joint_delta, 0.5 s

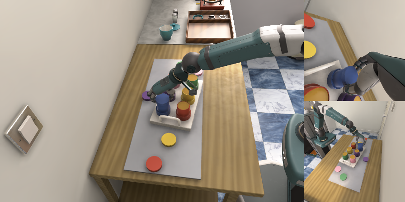R joints -7 20 95 25 -25, 667 69 120, 13 -25 -96, 89 45 0, 55, tips 15 11 124, 21 81 125, 4 81 126. Torso joints 489. Base. Camera 400 683 806, 32 -62 -72, -92 -37 -10

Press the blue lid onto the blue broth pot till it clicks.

R500507511483500485t503541489i499474495m501485497 B500500500
